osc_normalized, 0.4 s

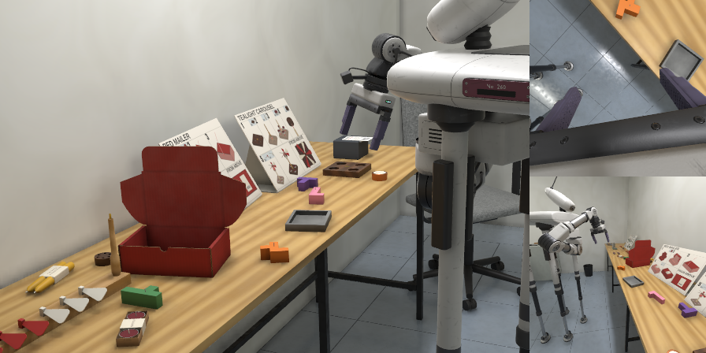R 499 1 304, 21 25 -94, 97 -15 18, 110. Base. Camera -667 1210 639, 76 -60 -25, -62 -78 -5

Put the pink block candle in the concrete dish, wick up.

[0.000, 0.000, 0.000, 0.000, 0.000, 0.000, -1.00, 0.110, -0.352, -0.005]
